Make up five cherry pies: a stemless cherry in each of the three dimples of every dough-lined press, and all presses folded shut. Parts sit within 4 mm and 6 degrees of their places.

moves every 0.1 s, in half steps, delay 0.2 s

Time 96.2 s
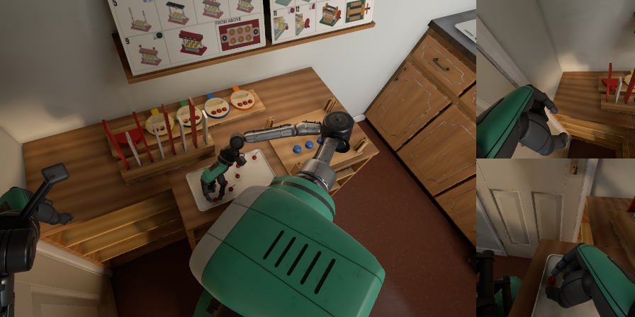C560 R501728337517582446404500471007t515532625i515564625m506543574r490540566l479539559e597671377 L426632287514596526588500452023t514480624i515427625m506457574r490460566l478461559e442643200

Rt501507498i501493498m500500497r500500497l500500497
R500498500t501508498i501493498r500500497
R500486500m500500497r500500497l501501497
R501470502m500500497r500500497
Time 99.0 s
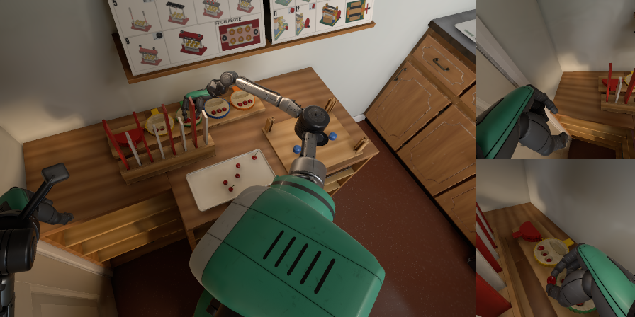C560 R469710411476582448410501544004t515534624i516561625m506545565r490542557l479541552e577676385 L426632287514596526588500452023t514480624i515427625m506457574r490460566l478461559e442643200

R419512481503516501500
R443508484503512501500
R470502491503508501500
R487500493
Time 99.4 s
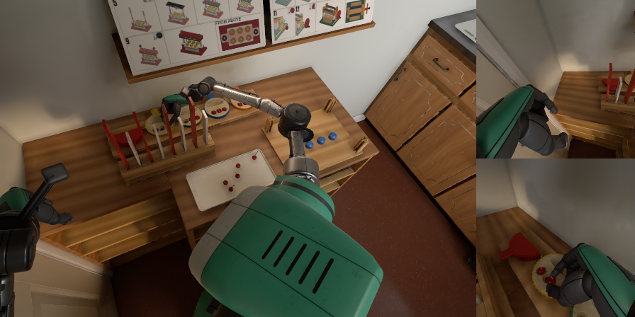C560 R449714409469582452417501555004t515534624i516561625m506545565r490542557l479541552e563676387 L426632287514596526588500452023t514480624i515427625m506457574r490460566l478461559e442643200

hold
hold
R503516501
R505528503t501505499i500495499
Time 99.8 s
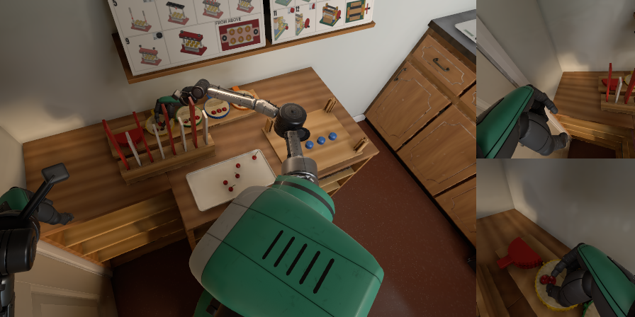C560 R445714408467582454419500558004t515534624i516561625m506545565r490542557l479541552e560676387 L426632287514596526588500452023t514480624i515427625m506457574r490460566l478461559e442643200

R505530503t500502500i500498500
R503518501t500499500i500501500
R500510500t500499500
Rt500498500i500502500
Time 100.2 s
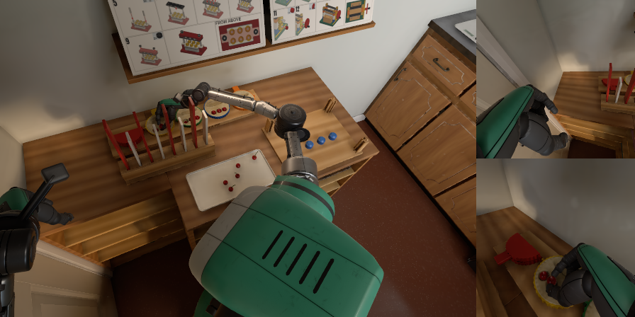C560 R445718408467582454419500558005t515533624i515562626m506545565r490542557l479541552e561678387 L426632287514596526588500452023t514480624i515427625m506457574r490460566l478461559e442643200

Rt500498500i500502500
R503498497499500498500t500496500i500503500
R513484490495500491500t500496500i500502500
R524472482489500485500
